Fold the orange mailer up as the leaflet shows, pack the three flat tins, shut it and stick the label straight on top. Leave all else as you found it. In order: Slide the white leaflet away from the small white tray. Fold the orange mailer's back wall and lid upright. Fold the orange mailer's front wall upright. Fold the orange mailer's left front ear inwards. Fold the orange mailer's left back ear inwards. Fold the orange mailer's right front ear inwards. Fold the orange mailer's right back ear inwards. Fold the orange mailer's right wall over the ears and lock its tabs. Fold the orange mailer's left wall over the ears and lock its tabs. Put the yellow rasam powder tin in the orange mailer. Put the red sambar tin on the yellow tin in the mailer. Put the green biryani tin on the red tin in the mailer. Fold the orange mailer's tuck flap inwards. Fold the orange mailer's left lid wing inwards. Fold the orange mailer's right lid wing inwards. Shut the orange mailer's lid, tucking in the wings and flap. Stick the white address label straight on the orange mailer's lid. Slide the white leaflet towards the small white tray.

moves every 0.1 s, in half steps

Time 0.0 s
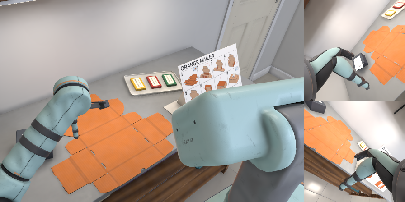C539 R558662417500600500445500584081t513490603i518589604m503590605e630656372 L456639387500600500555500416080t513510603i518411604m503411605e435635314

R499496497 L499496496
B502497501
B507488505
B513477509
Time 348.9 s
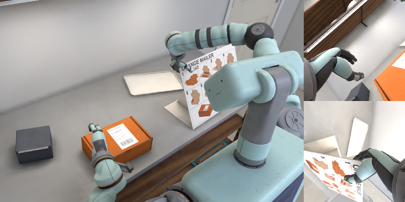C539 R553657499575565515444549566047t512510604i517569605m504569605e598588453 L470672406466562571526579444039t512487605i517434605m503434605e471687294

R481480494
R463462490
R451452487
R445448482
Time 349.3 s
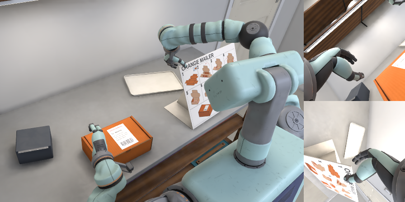C539 R544649497575565515444549566047t512510604i517569605m504569605e592587451 L470672406466562571526579444039t512487605i517434605m503434605e471687294

R443448470502498501500
R449452453
R471470428
R495494408e499464473
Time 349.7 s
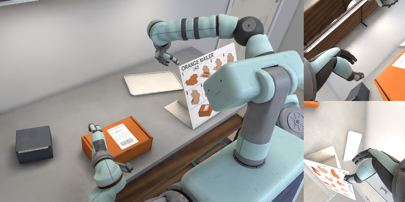C539 R535642484574565517443549566047t512510604i517569605m504569605e585582445 L470672406466562571526579444039t512487605i517434605m503434605e471687294

R508504400e501460470
R510504406
R508502444
R504500482
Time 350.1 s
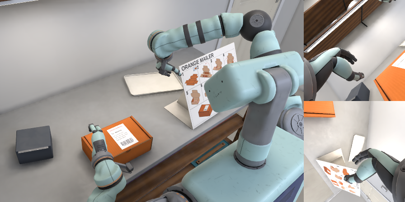C539 R536643469574565517443548566047t512510604i517569605m504569605e585574440 L470672406466562571526579444039t512487605i517434605m503434605e471687294

hold
hold
hold
hold
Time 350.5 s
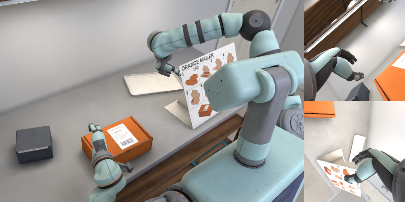C539 R536643469574565516443549566047t512510604i517569605m504569605e585574439 L470672406466562571526579444039t512487605i517434605m503434605e471687294

R503498497
R503498497
hold
hold
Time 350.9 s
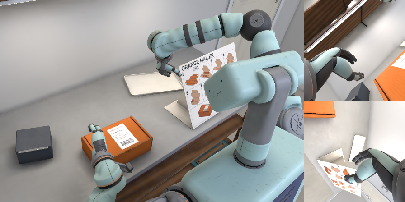C539 R536643469574565516443549566047t512510604i517569605m504569605e585574439 L470672406466562571526579444039t512487605i517434605m503434605e471687294

hold
hold
hold
hold
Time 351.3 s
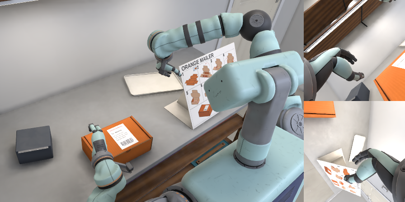C539 R536643469574565516443549566047t512510604i517569605m504569605e585574439 L470672406466562571526579444039t512487605i517434605m503434605e471687294

done
